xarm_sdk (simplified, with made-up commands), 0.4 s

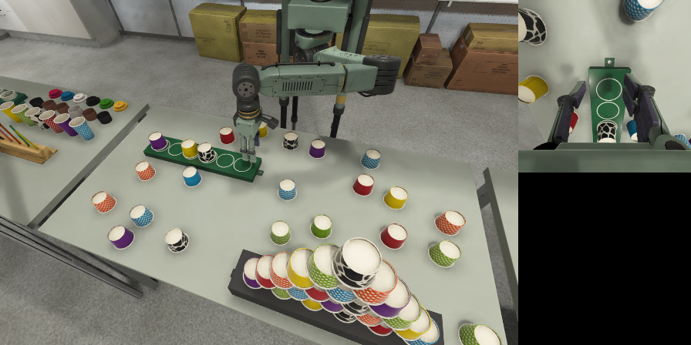R 660 -90 924, 1 -1 -100, 100 1 1, 62. Base. Camera 1174 155 1517, -57 -26 -78, -33 94 -7
arm.set_servo_cartesian([659.8, -90.2, 923.8, 179.4, 0.3, 90.7])
arm.set_gripper_position(437)
base.move(0.0, 0.0, 0.0)

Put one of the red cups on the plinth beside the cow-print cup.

arm.set_servo_cartesian([653.2, 13.7, 913.5, 180.0, 0.3, 90.3])
base.move(-0.1, 0.1, 0.0)
